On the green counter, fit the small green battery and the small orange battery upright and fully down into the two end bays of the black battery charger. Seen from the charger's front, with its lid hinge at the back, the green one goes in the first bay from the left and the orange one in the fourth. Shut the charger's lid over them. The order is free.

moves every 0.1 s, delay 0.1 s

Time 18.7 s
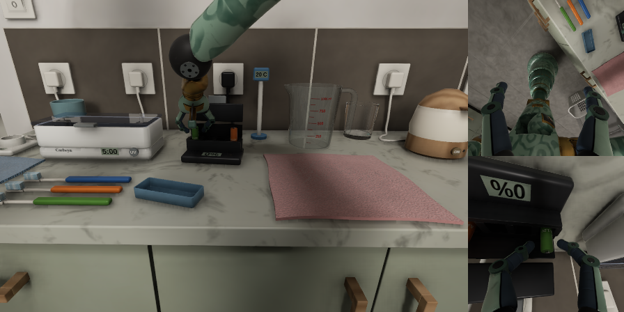C521 R481535378492582557401499488026t500481596i500518597e528465321 L450463288500600500572500570083t500550596i500451597e431432229

R512464498501506499500t500504500i500496500
R517461503500507500500
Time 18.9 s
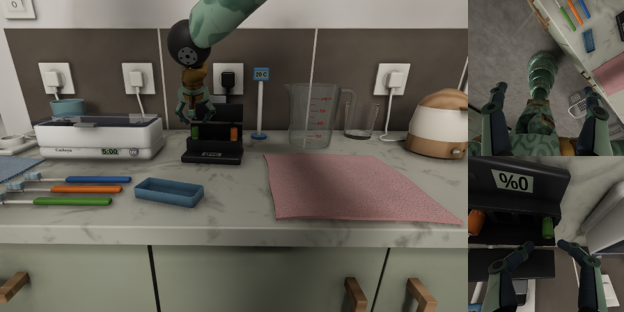C520 R480527382494582557400500490026t500481596i500518596e527460326 L448461293500600500571500570083t500550596i500451597e429430233

R519464508500508500500t500504500i500496500
R517477517500507500500t500501500
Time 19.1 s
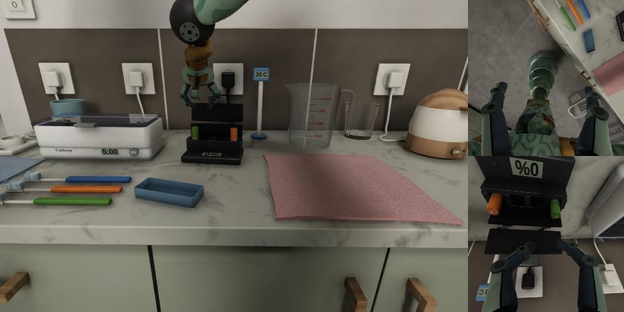C520 R482521383497582558400500494022t500483596i500516596e531456325 L448461293500600500571500570083t500550596i500451597e429430233

R513490524500504500500t500505499i500492498
R509498525500502499500t500501500i500498500
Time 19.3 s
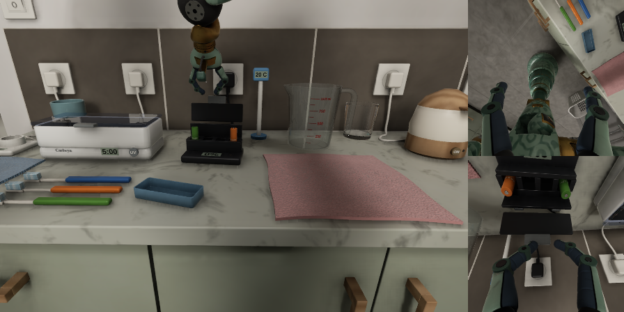C521 R490516382501582558400500502018t500486596i500514596e535457319 L450463288500600500572500570083t500550596i500451597e430432229

R507503522t500505499i500493498
R504508513t500499501i500502501
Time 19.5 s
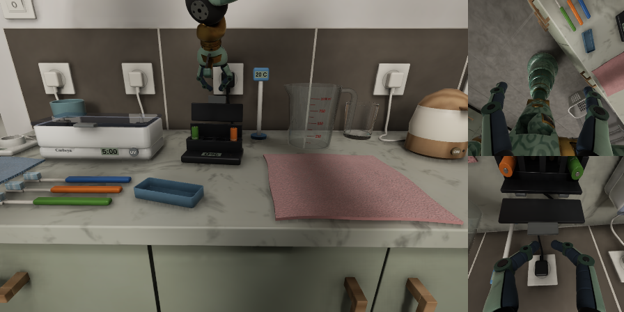C521 R492516388502582557400500504012t500488596i500510596e533459320 L450463288500600500572500570083t500550596i500451597e430432229

R502511503t500499501
R500507498
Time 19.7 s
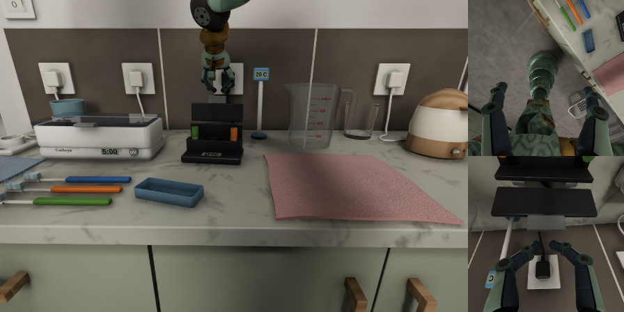C521 R493518391503582557400501504009t500489596i500509595e531461320 L450463288500600500572500570083t500550596i500451597e431432229

R500501498500501500500
R500499498
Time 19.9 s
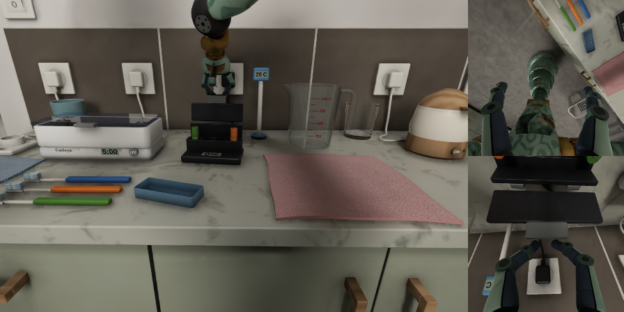C521 R493519391503582557400501504013t500488596i500511596e531462321 L450463288500600500572500570083t500550596i500451597e430432229

hold
R500499496
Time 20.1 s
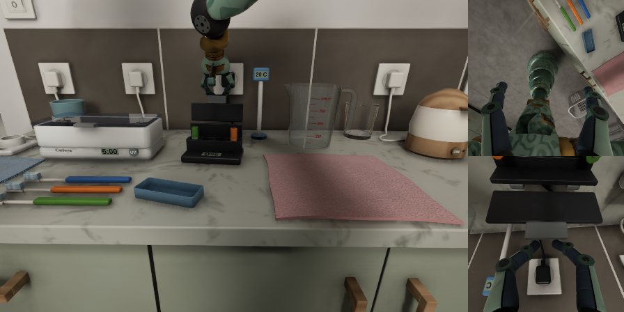C521 R493520391503582557400501505014t500487596i500512597e530462321 L450463288500600500572500570083t500550596i500451597e430432229

R499497488
R498496480501500501500
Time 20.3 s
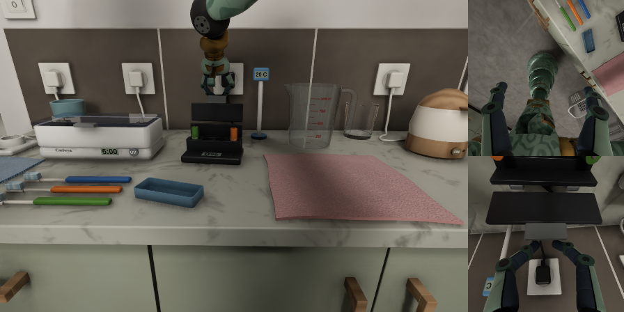C521 R493520391503582557400501505014t500487596i500512597e531462321 L450463288500600500572500570083t500550596i500451597e430432229

R498499474
R497504472
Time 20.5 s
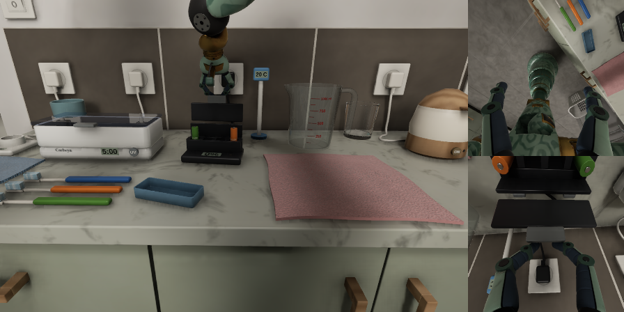C521 R493519387503582558400500505014t500487596i500512597e533460320 L450463288500600500572500570083t500550596i500451597e431432229

R497509473
R497512476
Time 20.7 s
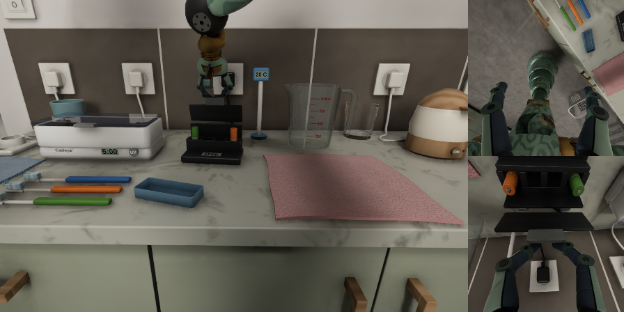C521 R492520382502582558400500505014t500487596i500512597e535458319 L450463288500600500572500570083t500550596i500451597e430432229

R498513480
R499514485
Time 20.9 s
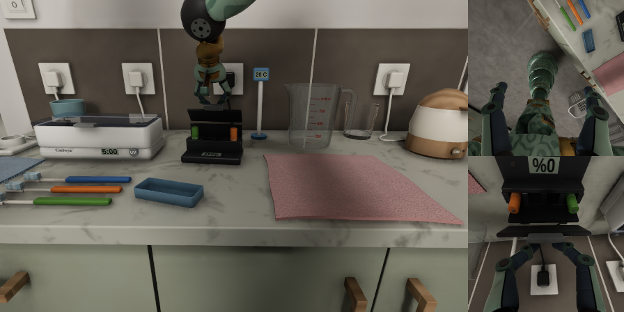C521 R491522378502582558400500505014t500487596i500512597e536458319 L450463288500600500572500570083t500550596i500451597e430432229

R499512489
R499509492
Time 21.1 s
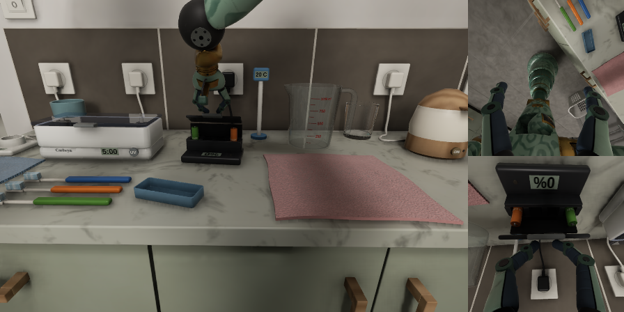C521 R491526373502582558400500505014t500487596i500512597e536458319 L450463288500600500572500570083t500550596i500451597e430432229

R499507494
R500506496
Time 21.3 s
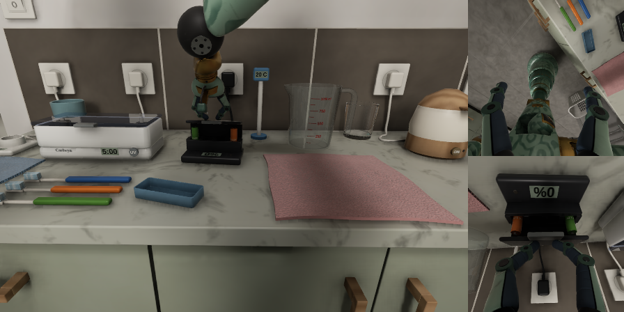C521 R491529372502582558400500505014t500487596i500512597e536459319 L450463288500600500572500570083t500550596i500451597e430432229

R500503497
hold
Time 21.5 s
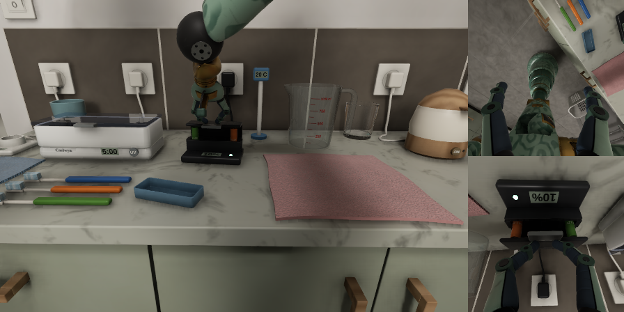C521 R490530371502582558400500505014t500487596i500512597e535459320 L450463288500600500572500570083t500550596i500451597e430432229

hold
R500491495t500494500i500506500
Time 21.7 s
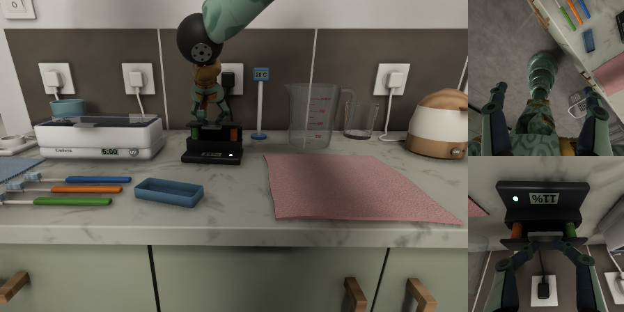C521 R490530371502582558400500505014t500487596i500512597e535459320 L450463288500600500572500570083t500550596i500451597e430432229

R500481489t500479499i500518500
R500475479t500471499i500529500
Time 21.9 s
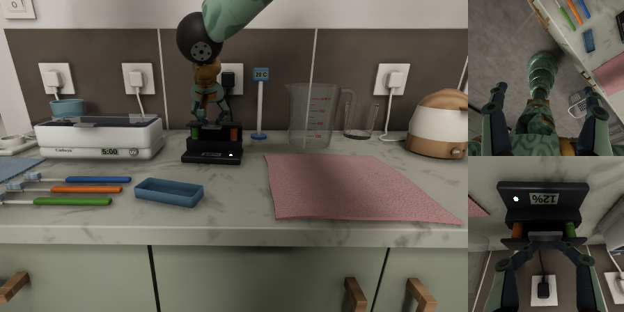C521 R490529371502582558400500505016t500486597i500513597e536459319 L450463288500600500572500570083t500550596i500451597e430432229

R500473469t500472500i500531500
R500476463t500484500i500522499
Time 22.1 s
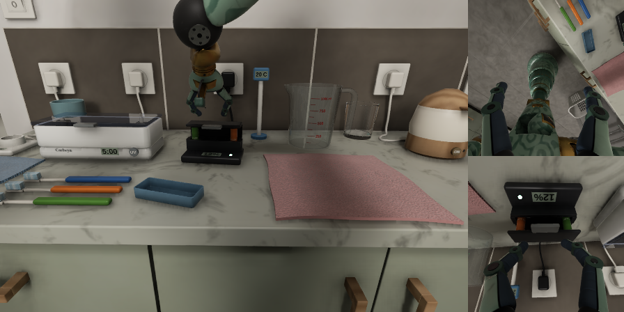C521 R490525368502582558400500505037t500474597i500522597e538456318 L450463288500600500572500570083t500550596i500451597e431432229

R499480463t500493500
R499485471t500497499
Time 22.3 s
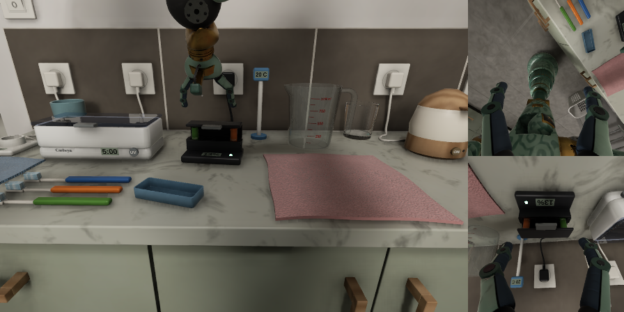C521 R490520361502582558400500505077t500455597i500543598e541452316 L450463288500600500572500570083t500550596i500451597e430432229

R499490480t500498500
R500494489
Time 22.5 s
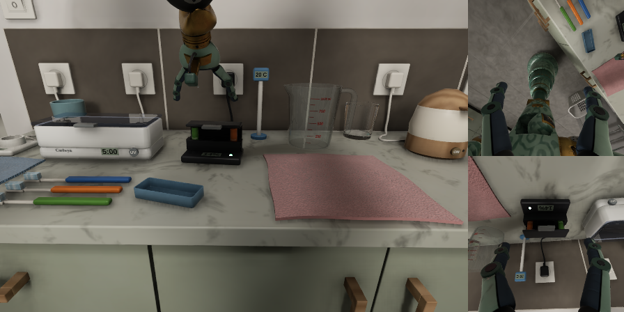C521 R490515353502582558400500505083t500452597i500549597e543450315 L450463288500600500572500570083t500550596i500451597e430432229

hold
R500499498
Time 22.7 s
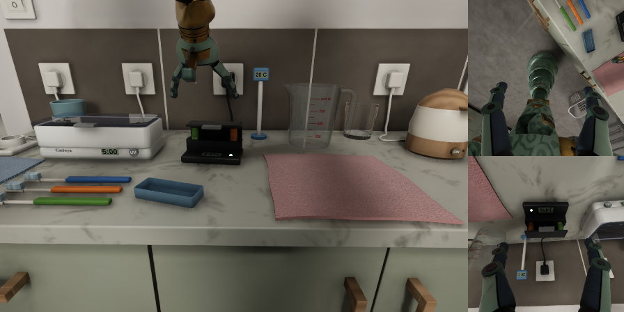C521 R490514350502582558400500505083t500450596i500549597e544449315 L450463288500600500572500570083t500550596i500451597e430432229

hold
hold
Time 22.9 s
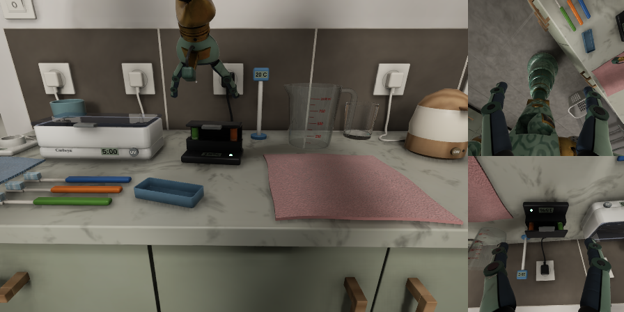C521 R490514350502582558400500505083t500450597i500549597e544449314 L450463288500600500572500570083t500550596i500451597e430432229

hold
hold
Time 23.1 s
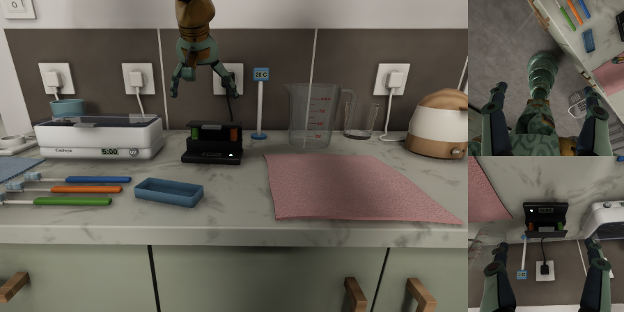C521 R490514350502582558400500505083t500450597i500549597e544449314 L450463288500600500572500570083t500550596i500451597e430432229

hold
hold
